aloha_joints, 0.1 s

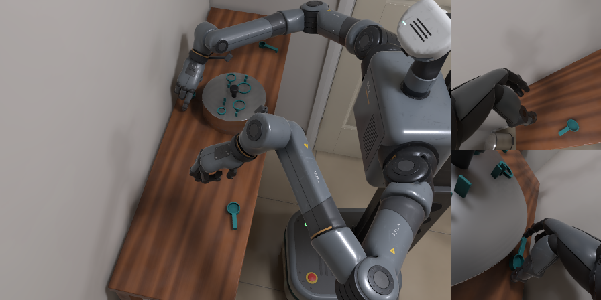R joints 33 63 -31 96 88 -57 -50, 631 -278 23, 25 -6 -97, 35 94 3, 55, tips 17 -3 124, 28 94 125, 6 44 75, -13 40 66. L joints 69 81 -47 135 72 -86 71, 519 165 256, 0 2 -100, -100 -1 0, 47, tips 17 -15 123, 26 -78 124, 6 -78 124, -13 -41 66. Torso joints 646. Base. Camera 492 737 1209, 1 -56 -83, -100 -1 0
[1.210, 1.420, -0.824, 2.357, 1.249, -1.494, 1.234, 0.49, 0.017, -0.015, 0.123, 0.026, -0.078, 0.124, 0.006, -0.078, 0.124, -0.013, -0.041, 0.066, 0.578, 1.100, -0.546, 1.677, 1.530, -0.988, -0.877, 0.57, 0.017, -0.003, 0.124, 0.028, 0.094, 0.125, 0.006, 0.044, 0.075, -0.013, 0.040, 0.066, 0.646, 0.000, 0.000, 0.000]

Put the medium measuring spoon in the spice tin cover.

[1.210, 1.419, -0.825, 2.356, 1.249, -1.494, 1.234, 0.49, 0.017, -0.015, 0.123, 0.026, -0.078, 0.124, 0.006, -0.078, 0.124, -0.013, -0.041, 0.066, 0.573, 1.099, -0.547, 1.677, 1.527, -0.983, -0.880, 0.53, 0.017, 0.001, 0.124, 0.028, 0.091, 0.125, 0.006, 0.043, 0.074, -0.013, 0.040, 0.066, 0.646, 0.000, 0.000, 0.000]
